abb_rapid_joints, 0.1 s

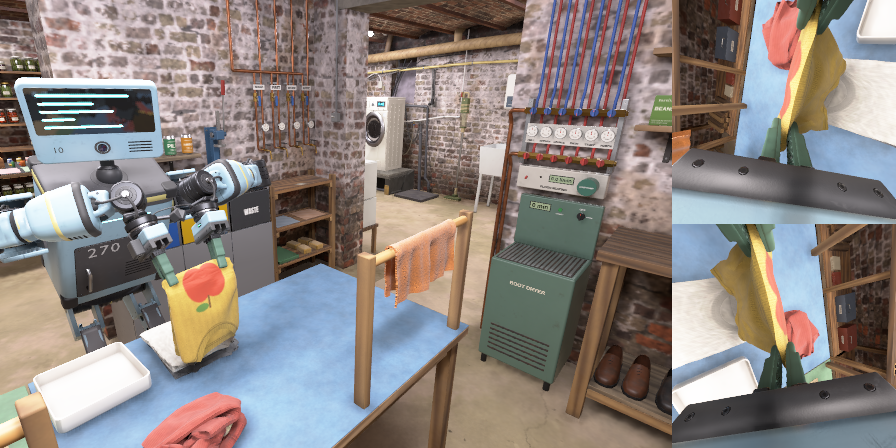R joints 132 23 -85 91 73 -82 -23, 625 -64 1077, 55 10 -83, 83 0 56, 7. L joints 138 24 -93 91 78 -75 -21, 626 61 1078, 56 -11 -82, -83 0 -56, 10. Torso joints 386. Base. Camera 1429 -387 1478, -64 69 -32, 73 68 1
T_ROB_R: MoveAbsJ [131.6,23.4,-85.0,91.4,73.0,-81.8,-22.8], vmax, fine, tool0;
T_ROB_R: g_MoveTo 7.4;
T_ROB_L: MoveAbsJ [137.5,23.5,-93.1,91.5,77.9,-75.2,-21.0], vmax, fine, tool0;
T_ROB_L: g_MoveTo 9.6;
Set_torso [385.7];
Set_base [0.0,0.0,0.0];

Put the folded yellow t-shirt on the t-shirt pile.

T_ROB_R: MoveAbsJ [130.9,25.0,-86.6,96.6,66.3,-79.6,-18.0], vmax, fine, tool0;
T_ROB_R: g_MoveTo 5.8;
T_ROB_L: MoveAbsJ [137.6,24.7,-95.1,96.4,71.1,-72.5,-16.1], vmax, fine, tool0;
T_ROB_L: g_MoveTo 8.6;
Set_base [0.1,0.1,0.0];
